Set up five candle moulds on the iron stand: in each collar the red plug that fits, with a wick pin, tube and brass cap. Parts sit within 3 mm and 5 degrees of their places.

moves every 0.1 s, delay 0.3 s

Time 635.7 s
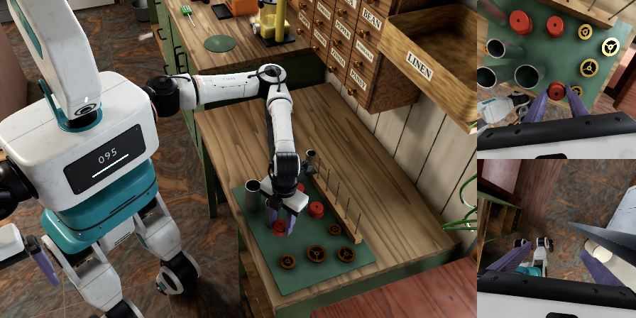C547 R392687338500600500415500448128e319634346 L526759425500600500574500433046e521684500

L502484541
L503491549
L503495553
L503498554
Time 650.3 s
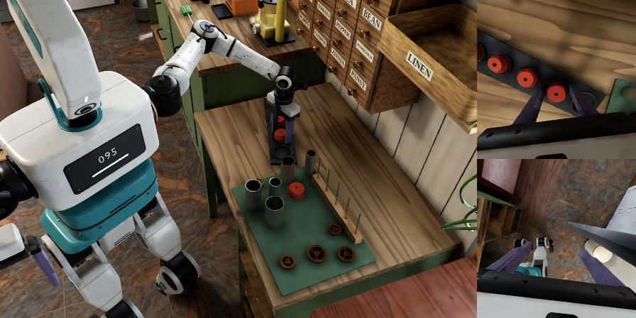C547 R392687338500600501415500448128e319634346 L537777540500600501559500419067e470678553

L500491500500500501506
L500481500e493500502
L500474499500500500500
L501471496500499500500
L502474485500496500500
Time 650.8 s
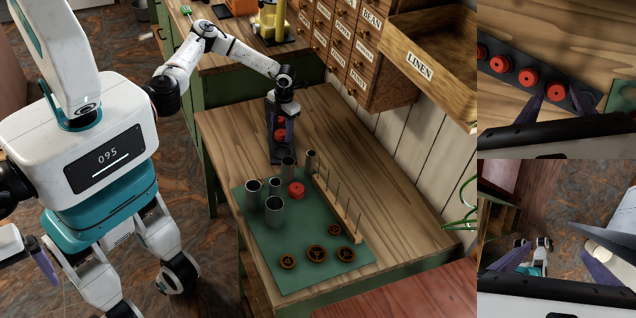C547 R392687338500600500415500448128e319634346 L537774540500600501559501419067e470677553

L503479473500492500500
L505482462500489500500
L506482455500487500500e516500495
L506483451499487500500e519504494
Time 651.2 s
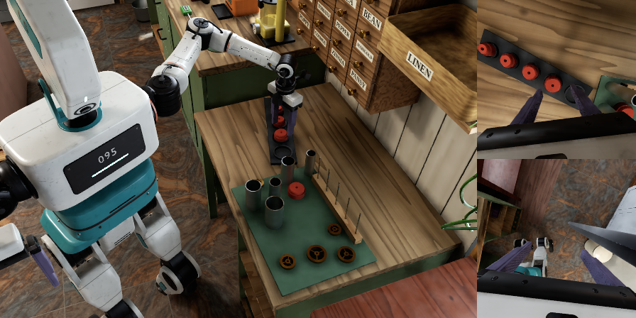C547 R392687338500600500415500448128e319634346 L537763535500600501562500422073e467675554

L506484450499486500500e523505492
L507485450500486500500
L507486450500486500500
L506488450499486501500
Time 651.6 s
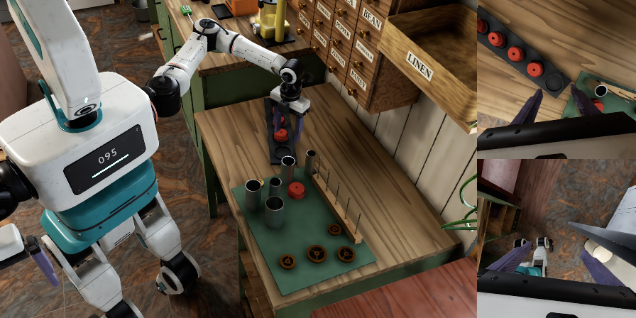C547 R392686338500600500415500447128e319634346 L539755515501600501576500435073e473675552

L506489450499486500500
L506493451499486500500
L506498455500487500500
L505507464500490500500
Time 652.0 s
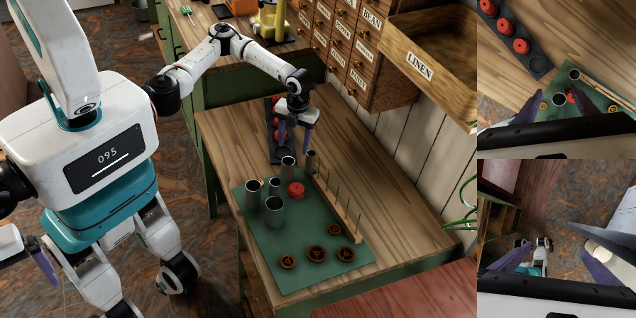C547 R392687338500600500415500447128e319634346 L542749494500600501588500453073e486676546

L503515475499493500500
L502526487499496500500
L501535496
L500537500
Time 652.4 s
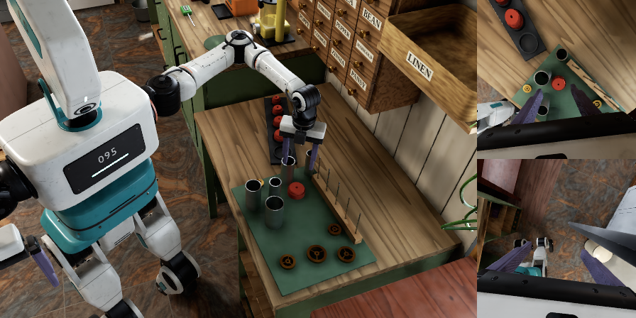C547 R392687338500600500415500448128e319634346 L544750476500600501595501468073e499677536

L500532500
L500524500
L500516500
hold
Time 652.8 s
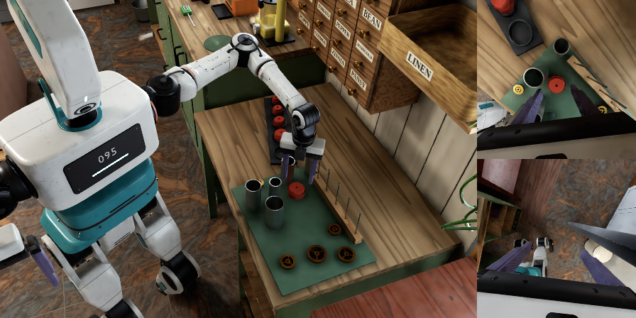C547 R392687338500600500415500447128e319634346 L544764474499600501596501471073e502678533

L500502500
hold
hold
L500509501
